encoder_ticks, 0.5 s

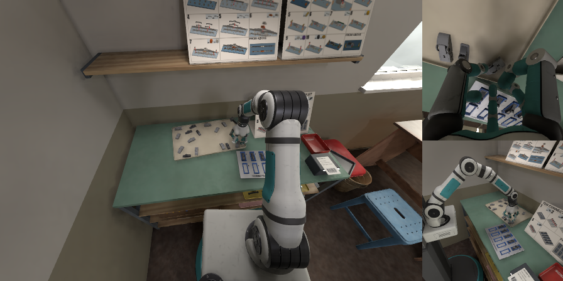R joints -1 41 92 0 47 111, 643 6 57, 0 0 -100, -34 -94 1, 37, tips 0 -27 146, 25 -8 108, 15 21 147, -15 22 146, -25 -9 108. Torso joints 652. Base. Camera 20 188 794, 64 1 -77, 1 -100 0
2041,2515,3099,2045,2578,3309,37,0,-27,146,25,-8,108,15,21,147,-15,22,146,-25,-9,108,652,0,0,2048

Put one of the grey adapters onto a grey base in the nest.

2043,2531,3095,2045,2566,3307,37,0,-27,146,25,-8,108,15,21,147,-16,22,146,-26,-8,109,652,0,0,2048
